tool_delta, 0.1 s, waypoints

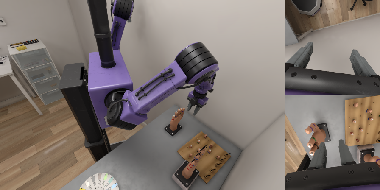R 304 591 530, -4 100 -3, 63 0 -77, 33. L -104 218 1081, 0 100 0, -28 0 96, 94. Base. Camera 816, 1 66 75, 100 -1 0

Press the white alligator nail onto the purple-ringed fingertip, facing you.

R477674573500491505500 L500499500500500500500 B500500500
